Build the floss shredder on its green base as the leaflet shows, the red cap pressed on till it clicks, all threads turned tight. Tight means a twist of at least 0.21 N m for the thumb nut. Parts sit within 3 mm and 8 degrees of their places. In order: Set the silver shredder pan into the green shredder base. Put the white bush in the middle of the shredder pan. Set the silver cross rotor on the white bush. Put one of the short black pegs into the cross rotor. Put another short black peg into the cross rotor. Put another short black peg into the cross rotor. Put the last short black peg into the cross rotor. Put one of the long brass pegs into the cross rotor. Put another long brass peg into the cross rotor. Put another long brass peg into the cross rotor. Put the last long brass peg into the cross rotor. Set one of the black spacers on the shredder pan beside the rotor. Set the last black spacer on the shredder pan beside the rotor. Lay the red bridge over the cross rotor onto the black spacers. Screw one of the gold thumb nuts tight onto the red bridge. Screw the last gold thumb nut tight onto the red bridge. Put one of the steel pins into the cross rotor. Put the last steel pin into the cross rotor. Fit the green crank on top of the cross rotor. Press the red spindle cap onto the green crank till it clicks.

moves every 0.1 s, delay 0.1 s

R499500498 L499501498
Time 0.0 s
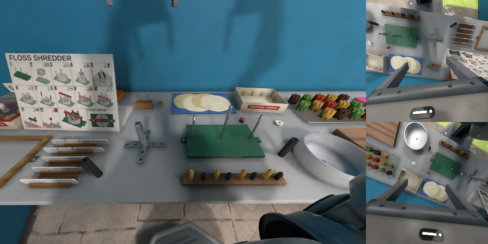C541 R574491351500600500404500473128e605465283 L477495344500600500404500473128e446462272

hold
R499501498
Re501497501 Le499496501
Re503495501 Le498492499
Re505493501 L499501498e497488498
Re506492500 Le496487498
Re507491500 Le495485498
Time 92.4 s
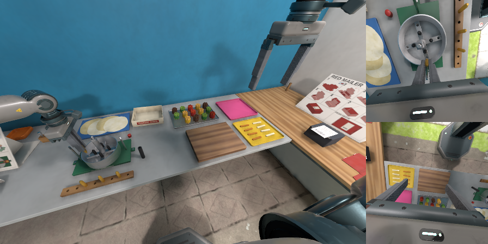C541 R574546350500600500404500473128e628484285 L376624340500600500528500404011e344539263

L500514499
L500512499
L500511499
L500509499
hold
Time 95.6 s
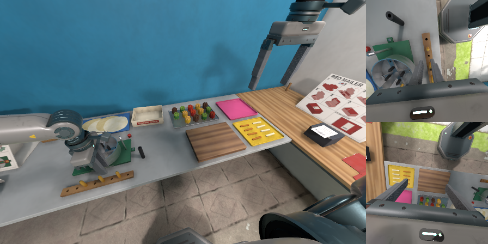C541 R574546351500600500404500473128e628484285 L415626315499600500528500404024e347536268

L521503500
L510502499
hold
L500501499500500500500
hold
hold
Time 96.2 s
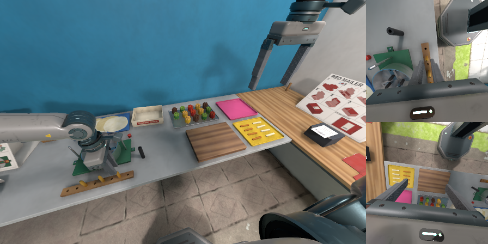C541 R574546350500600500404500473128e628484285 L423627315500600500528500404024e352535276

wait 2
L500506499
L500513500
L500521500
L500525500
L500524499
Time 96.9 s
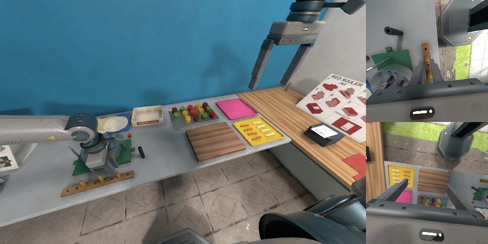C541 R574546350500600500404500473128e628484285 L423631316500600500528500404024e352538277

L499519499
L499513499
L500508499e500501501
L500505499
hold
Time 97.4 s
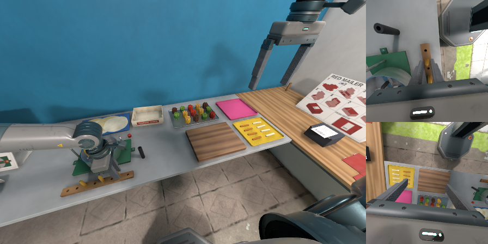C541 R574546350500600500404500473128e628484285 L423639315500600500528500404024e353542279

L500501499
L500500499500500500476
hold
hold
L500501499
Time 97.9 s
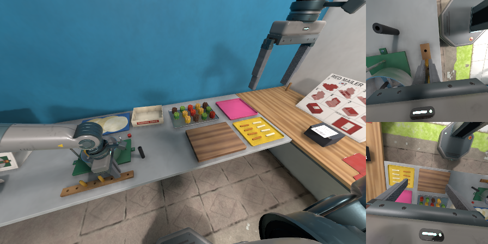C541 R574546350500600500404500473128e628484285 L423639315500600500528500404011e353542279

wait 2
L500493499
L500484499
L500469499
L500459499
L499455501e499471491
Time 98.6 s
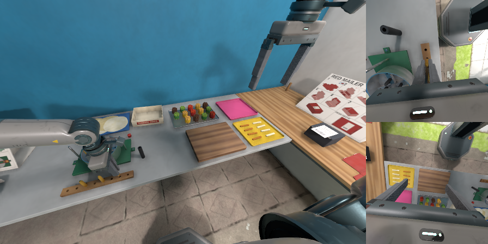C541 R574546350500600500404500473128e628484284 L423632315500600500528500404011e352539278

L497460505e501474493
L492472516e501482496
L486484528e501493500
L479494541e504499506
L475499550e506502510
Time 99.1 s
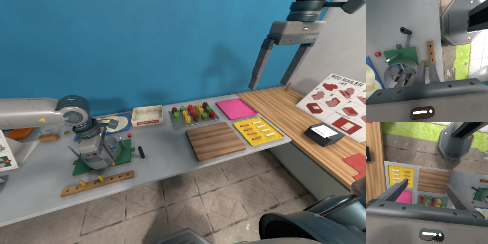C541 R574546351500600500404500473128e628484285 L419618323500600499528499404011e352531275

L472500555e509504514
L472500555e511506517
L475501550e511506517
L480504541e511506516
L486509528
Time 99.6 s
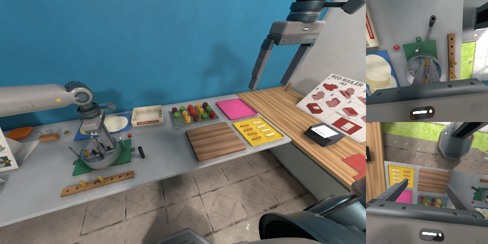C541 R574546350500600500404500473128e628484284 L408618346500600499528499404011e356533281

L492513516
L496511506
hold
L500502499501500500500
hold
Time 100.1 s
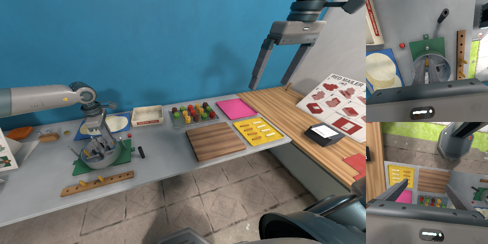C541 R574546350500600500404500473128e628484284 L405621353500600500528500404011e358535284

hold
L500500499
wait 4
L500507499
L500514499
L500518499
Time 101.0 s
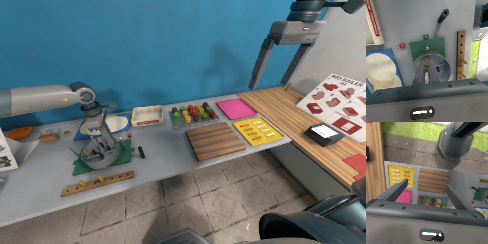C541 R574546350500600500404500473128e628484284 L405622353500600500528500404011e358535284

L500517499
L500514499
L500513499
L500511499
L500508499
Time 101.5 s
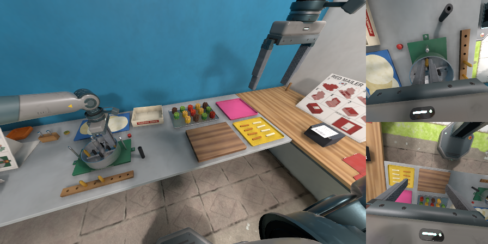C541 R574546350500600500404500473128e628484284 L405629353500600500528500404011e358540285

L500505499
hold
hold
hold
L500503499
L500505499
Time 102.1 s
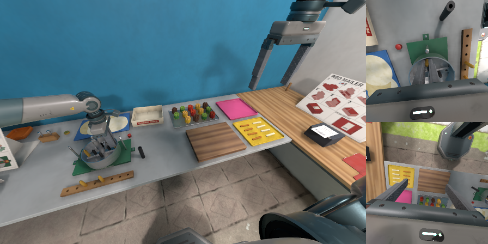C541 R574546350500600500404500473128e628484284 L405631353500600500528500404011e358541286

hold
L500502499500500500510
L500501499500500500508
hold
hold
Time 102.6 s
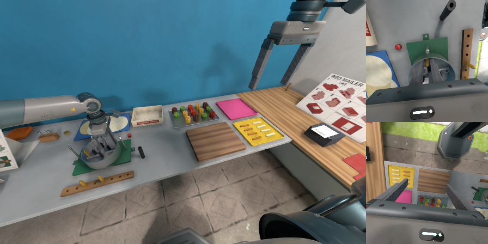C541 R574546350500600500404500473128e628484284 L405632353500600500528500404019e358541286

L500499498
L500494498
L500486499
L500475499
L500469498e500481496
L500472493500498500500
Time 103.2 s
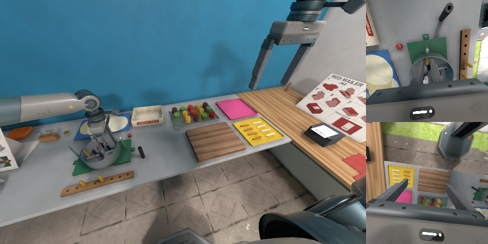C541 R574546350500600500404500473128e628484284 L405628352500600500528500404019e358539285

L500482485500495500505
L500495472500490500500
L500504460500486499500
L500509449500483499500
L501511442500480500500e479500468
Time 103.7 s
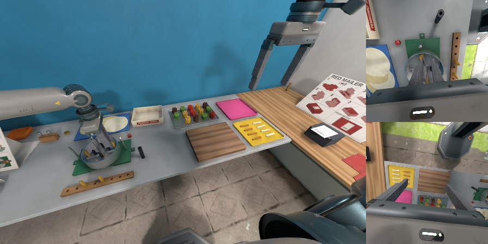C541 R574547350500600500404500473128e628484284 L405621344500600500538500407024e354534279

L501512440500479500500e480500467
L501512441499479500500e481502468
L501511448499482499500e484503471
L501509456499485500500e487506477
L500507469499489500500e492503484
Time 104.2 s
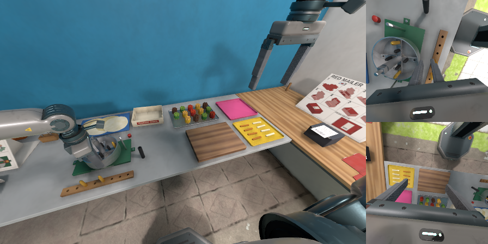C541 R574546350500600500404500473128e628484285 L405625319500600501564501423024e345535264

L500504481e495503491
L500502491499497500500e498500496
hold
hold
hold
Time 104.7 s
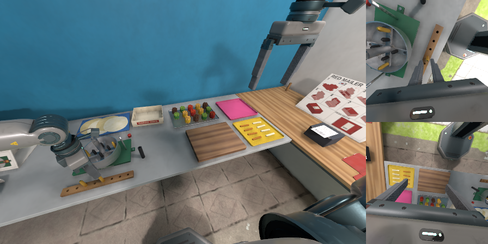C541 R574546351500600500404500473128e628484285 L405627311500600500572500431024e342536259

L500501499
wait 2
L501506498
L501512498501500499500
L501520498
L500525499
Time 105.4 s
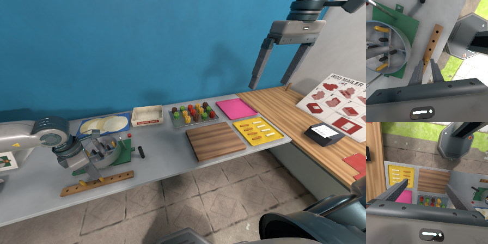C541 R574546350500600500404500473128e628484285 L406630310500600500572500430024e342538259

L500525499
L500521499
L500514499
L501509499
hold
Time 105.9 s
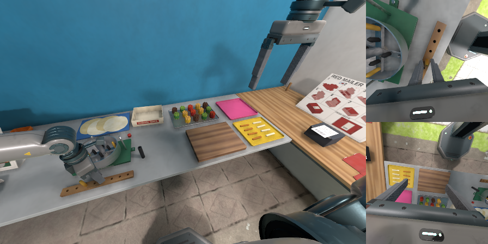C541 R574546350500600500404500473128e628484285 L406638310501600500572500431024e342543261

hold
hold
L500501499500500500476
hold
hold
hold
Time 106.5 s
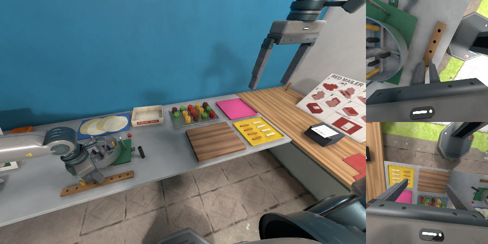C541 R574546350500600500404500473128e628484285 L406639310501600500572500431012e342543261

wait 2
L500493499
L500483499e501487499
L500467499e500477494
L499455500
L497452502500498500500
L491456507500495501500
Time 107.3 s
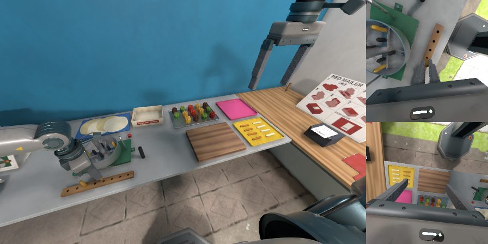C541 R574546350500600500404500473128e628484285 L406629310501600501572500431012e342537259

L481466517499490501500
L471475527499485500500
L463480536500481500500
L461481540501478500500e504490504
L464480541501477501500
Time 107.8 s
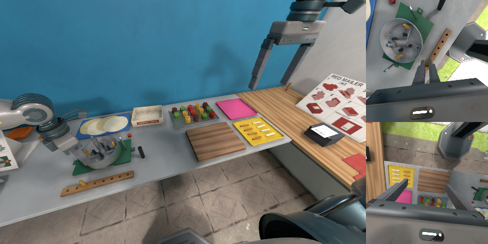C541 R574546351500600500404500473128e628484285 L396614320501600500583499444012e342531256

L469480540500477501500
L474482539500477501500
L479485539501477501500
L484494538501476501500
L491504538501477501500
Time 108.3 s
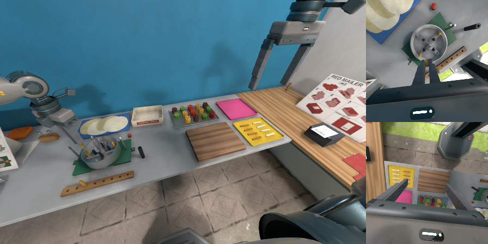C541 R574546350500600500404500473128e628484285 L383605338501600499597499477011e346528262

L498516537501477500500
L504523536501477500500e519506534
L508529533501478500500
L510532529501480501500
L509531520501485501500
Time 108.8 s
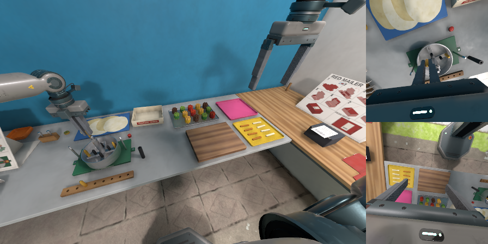C541 R574546350500600500404500473128e628484284 L382612355501600500599499513011e353530276

L506526512501491500500
L503517505501496500500
hold
L500502499
hold
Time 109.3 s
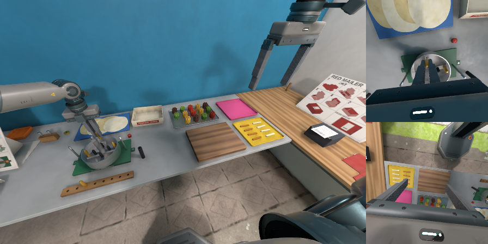C541 R574546350500600500404500473128e628484284 L384622361500600500596500528011e357535282

hold
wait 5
L500507498
L500514498
L500518498499500500500
L500517498
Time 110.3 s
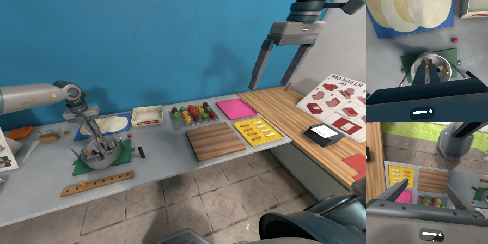C541 R574546350500600500404500473128e628484284 L384624361500600500596500528011e357536283

L500514498
L500512499
L500510499
L500509499
hold
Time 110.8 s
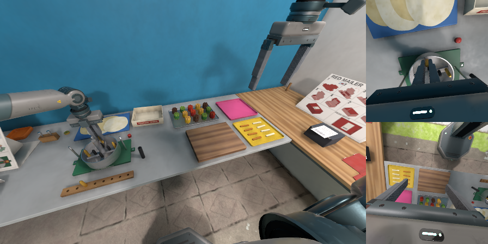C541 R574546350500600500404500473128e628484284 L384630361500600499596500528011e357539284

L500503499
hold
hold
L500502499
L500504499
L500504499
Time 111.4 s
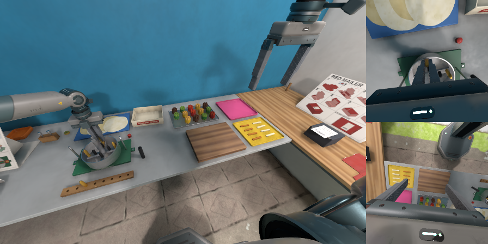C541 R574546350500600500404500473128e628484284 L384632361500600500596500528011e357540284

L500503499500500500510
L500501499501500500508
hold
hold
L500499499500500500500
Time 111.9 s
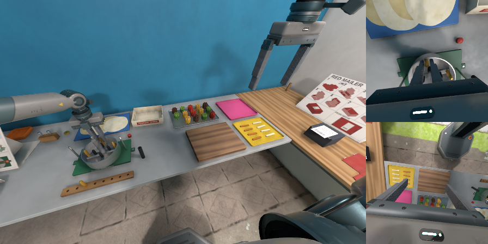C541 R574546350500600500404500473128e628484284 L384633361500600500596500528019e357541284

L500493499
L500485499
L500472498
L499464496e500480495
L492461491e496479489
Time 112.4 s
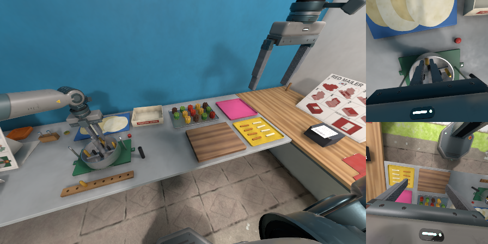C541 R574546350500600500404500473128e628484284 L384628361500600500596500528019e357538283

L485464483500500500505e491480482
L480465474
L479468467
L483478462
L489492458
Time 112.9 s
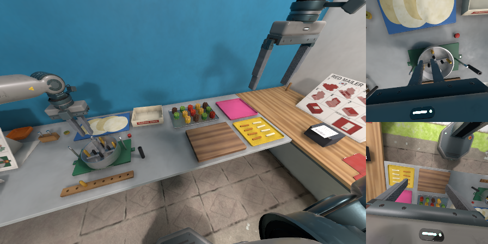C541 R574546350500600500404500473128e628484284 L377609351500600501596500528024e349528269

L497507452
L503517446
L511524443e482509463
L517527444e485509467
L523528446e489510474
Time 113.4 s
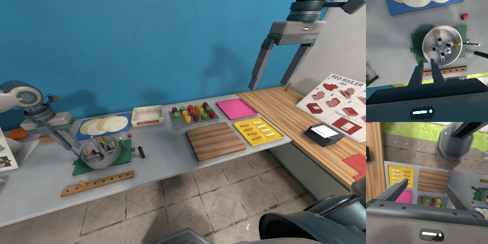C541 R574546350500600500404500473128e628484285 L377614329500600501596500528024e340531252

L525528448e490512476
L523526453e493512482
L519522460
L513516472
L509510482
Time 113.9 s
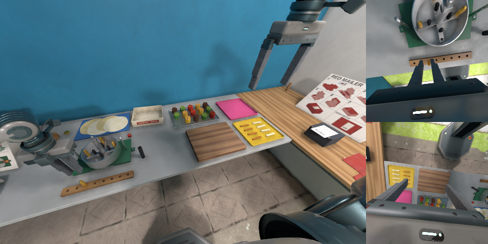C541 R574546351500600500404500473128e628484285 L386624310500600501596500528024e337536244

L504505491
hold
hold
hold
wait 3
L501506500
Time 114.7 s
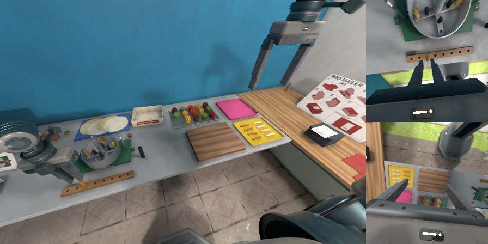C541 R574546351500600500404500473128e628484285 L388627305500600500596500528024e336537242

L502512500
L501520499
L500525499
L500525499
L500520499500500500500
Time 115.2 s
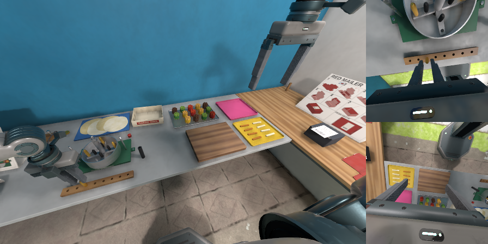C541 R574546351500600500404500473128e628484285 L388635305500600500596500528024e336541244

L501514499e502502507
L501509499
hold
hold
L500501499
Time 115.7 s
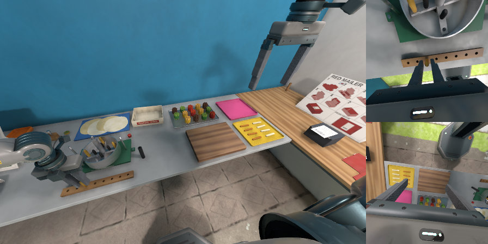C541 R574546351500600500404500473128e628484285 L389639305500600500596500528024e336542246

L500501499500500500475
hold
hold
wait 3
L500493499
L500485499
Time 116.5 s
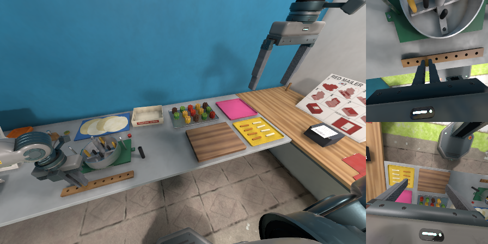C541 R574546351500600500404500473128e628484285 L389639305500600500596500528011e336542246

L500470500
L500460500
L501456501
L503460505e503481500
L506471515e507481514
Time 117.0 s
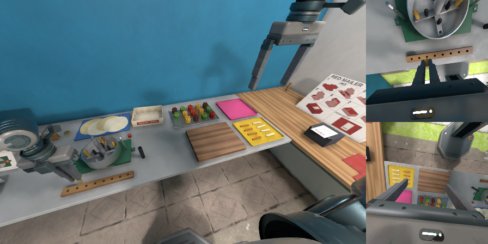C541 R574546351500600500404500473128e628484285 L389622306500600500596500528011e336536242

L509482527e511482527
L514493540
L517499549
L517502548
L514503541
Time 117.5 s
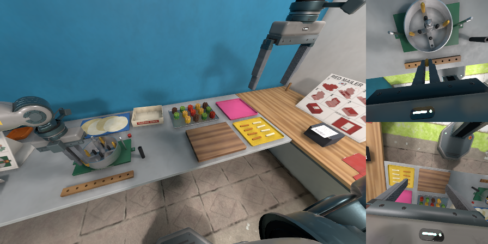C541 R574546351500600500404500473128e628484285 L394618321500600499596500528011e342530255

L509508527
L505512515
L502511506
hold
hold
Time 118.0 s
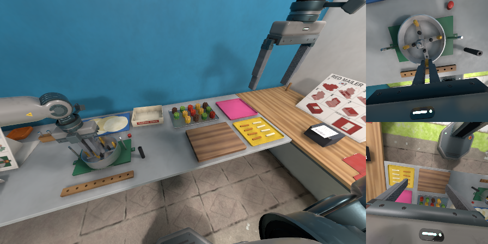C541 R574546350500600500404500473128e628484284 L397621332500600500596500528011e347531267

hold
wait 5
L499507499
L499514499
L499518499e501505504
L500517499
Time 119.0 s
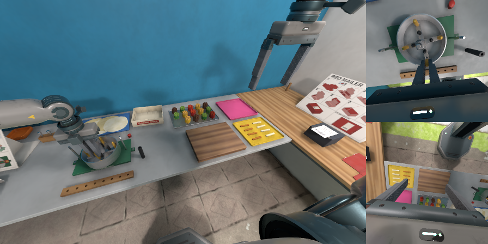C541 R574546350500600500404500473128e628484285 L397624331500600499596500528011e347533267

L500514499
L500513499
L500511499
L500509499
hold
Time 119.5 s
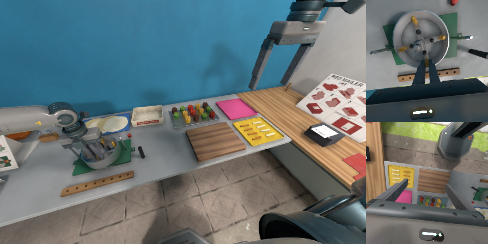C541 R574546350500600500404500473128e628484285 L397630332500600500596500528011e347535268

hold
hold
L500503499
L500505499
hold
L500502499500500500510
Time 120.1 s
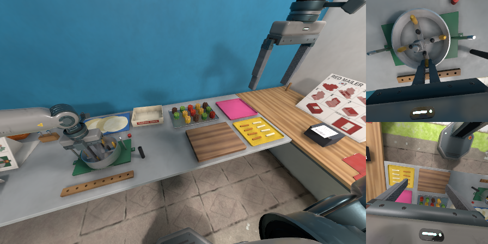C541 R574546350500600500404500473128e628484285 L397632331500600500596500528011e347536269

L500501499500500500508
hold
hold
L500499499
L500493499
L500485499
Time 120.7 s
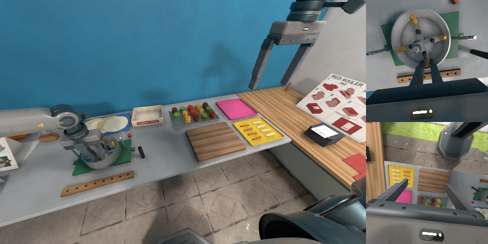C541 R574546350500600500404500473128e628484285 L397632331500600500596500528019e347536269

L501474499
L502468499501499500500
L509472501500497500500e505483502
L518482504500494500520e510484511
L533493508500490500500
